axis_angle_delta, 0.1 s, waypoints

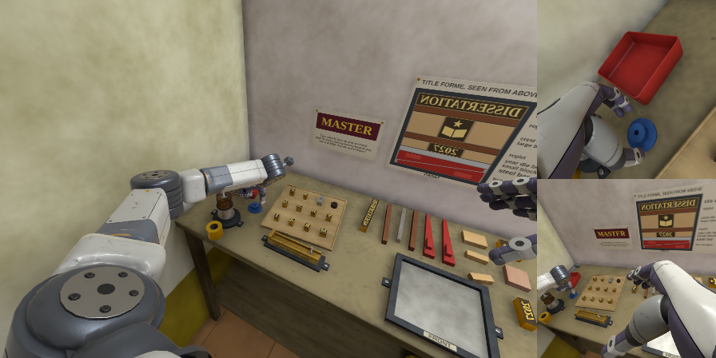R 459 -2 414, -13 73 -67, 97 23 6, 96, tips 15 -12 123, 21 106 124, 4 106 125, -13 107 122, -28 104 102. L 571 560 44, 1 0 -100, -4 -100 -1, 55, tips 15 -11 125, 24 -80 126, 6 -81 126, -10 -42 59, -22 -40 53. Camera 114 60 627, 59 55 -59, 68 -73 0

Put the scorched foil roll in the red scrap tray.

right position: 0.0 0.0 0.0; rotation: 0.01 -0.14 0.99 0.2
left position: -1.5 1.9 7.0; rotation: 0.32 -0.65 0.69 11.5; gripper: 6.5; thumb: 0.0 0.4 0.0; index: 0.0 -0.7 0.0; middle: 0.0 -0.7 0.0; ring: 0.0 0.2 0.5; little: 0.0 0.1 0.3
